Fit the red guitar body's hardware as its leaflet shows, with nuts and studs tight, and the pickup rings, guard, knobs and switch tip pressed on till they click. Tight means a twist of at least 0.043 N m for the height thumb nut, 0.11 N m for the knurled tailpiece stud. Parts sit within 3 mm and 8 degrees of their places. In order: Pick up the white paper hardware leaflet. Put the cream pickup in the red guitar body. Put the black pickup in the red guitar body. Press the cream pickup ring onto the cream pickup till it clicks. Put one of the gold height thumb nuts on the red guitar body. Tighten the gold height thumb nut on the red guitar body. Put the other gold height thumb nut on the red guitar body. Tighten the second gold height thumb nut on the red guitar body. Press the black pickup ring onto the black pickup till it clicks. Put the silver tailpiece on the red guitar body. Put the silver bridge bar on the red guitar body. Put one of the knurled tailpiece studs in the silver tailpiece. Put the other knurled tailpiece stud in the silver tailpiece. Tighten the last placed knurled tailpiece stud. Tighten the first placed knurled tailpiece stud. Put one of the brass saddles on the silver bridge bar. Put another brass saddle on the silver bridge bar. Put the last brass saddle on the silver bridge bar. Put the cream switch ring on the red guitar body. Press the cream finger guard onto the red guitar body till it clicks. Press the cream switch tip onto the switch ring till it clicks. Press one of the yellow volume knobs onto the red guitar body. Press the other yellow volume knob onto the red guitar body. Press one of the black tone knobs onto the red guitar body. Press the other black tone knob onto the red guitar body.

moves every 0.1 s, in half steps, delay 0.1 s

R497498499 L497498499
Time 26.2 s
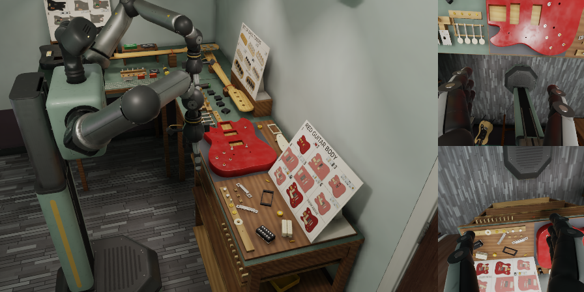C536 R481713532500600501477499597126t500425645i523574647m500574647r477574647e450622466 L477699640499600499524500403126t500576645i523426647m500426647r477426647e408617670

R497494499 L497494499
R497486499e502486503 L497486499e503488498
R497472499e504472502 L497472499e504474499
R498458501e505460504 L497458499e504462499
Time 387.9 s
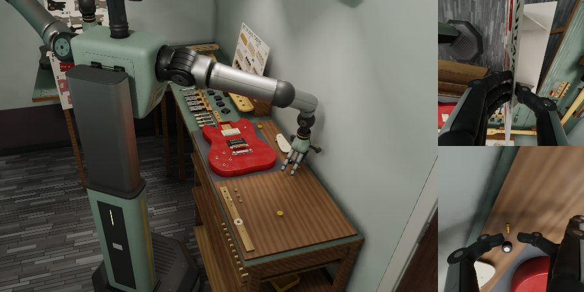C536 R598770593502600499434501425019t500480629i523600632m500517631r477603629e556656547 L351681702497600506459493591000t500509644i523494646m500494646r477494646e299601649

R501502502501504502500
R502504503501508504500
R499512503
R498520501499502503500
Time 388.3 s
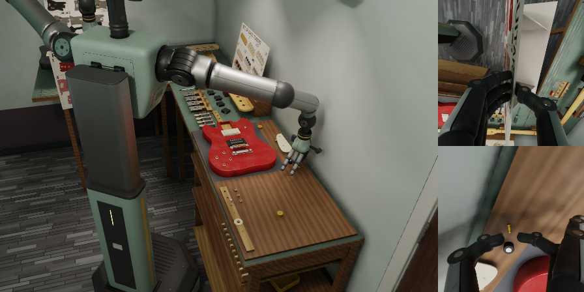C536 R599770594500600500431499427019t500480629i523600632m500517631r477603629e556657548 L351681702497600506459493591000t500509644i523494646m500494646r477494646e299601649

R499526498
R497526499
R497522499
R499516498
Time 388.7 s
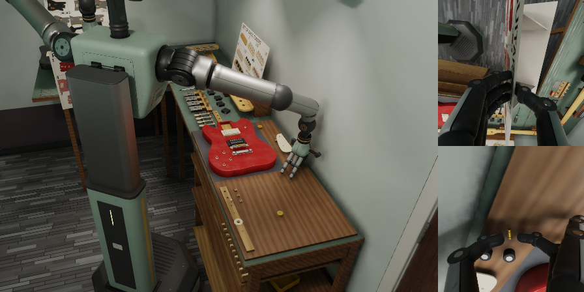C536 R599776594499600499431499427019t500480629i523600632m500517631r477603629e556662551 L351681702497600506459493591000t500509644i523494646m500494646r477494646e299601649

R499508498
hold
R498502497
hold
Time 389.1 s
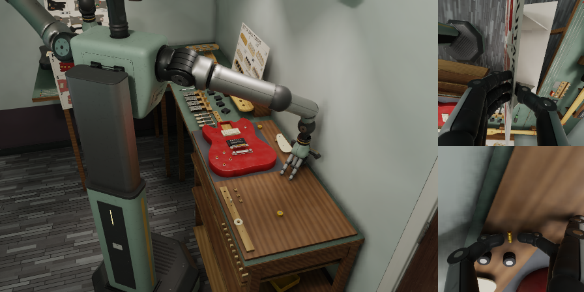C536 R599778594499600499431499427019t500481629i523600632m500517631r477603629e555663552 L351681702497600506459493591000t500509644i523494646m500494646r477494646e299601649

Rt500501500i500503497m500499500
Rt500505500m500495500
hold
Rm500495500
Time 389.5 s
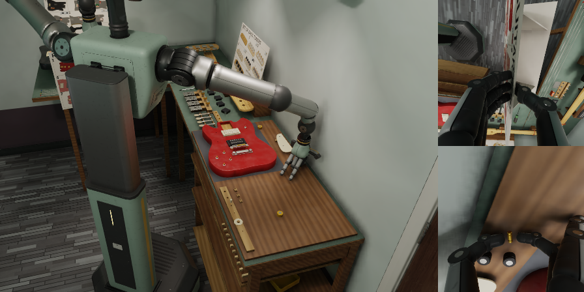C536 R599778594499600499431499427015t500482628i523599632m500515630r477603629e555663552 L351681702497600506459493591000t500509644i523494646m500494646r477494646e299601649

Rt500503500m500495500
Rt500503500m500495500
Rm500495500
Rt500504500m500495500
